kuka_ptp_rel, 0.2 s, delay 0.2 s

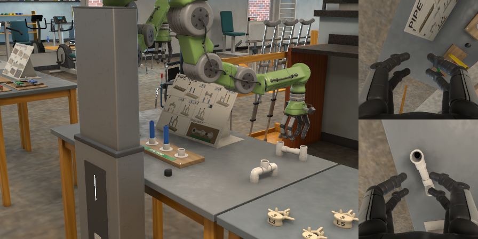R joints 8 18 41 36 141 116 -39, 601 -273 939, 0 0 -100, -99 15 0, 42, tips 18 -29 146, 18 29 146, -18 29 146, -18 -29 146. L joints 31 19 83 16 73 -162 69, 511 458 1184, 0 0 -100, -88 -47 0, 32, tips 18 24 146, 18 -24 147, -18 -25 147, -18 24 146. Torso joints 833. Base. Camera -876 -1238 1467, 64 72 -26, 75 -66 0

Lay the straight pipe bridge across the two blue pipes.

R: PTP_REL {A1 0.01, A2 0.21, A3 -0.22, A4 -0.12, A5 0.03, A6 -0.11, A7 0.30}
R: GRIP(42.3)
L: PTP_REL {A1 -0.06, A2 0.15, A3 -0.20, A4 0.02, A5 -0.07, A6 0.05, A7 0.00}
L: GRIP(32.3)
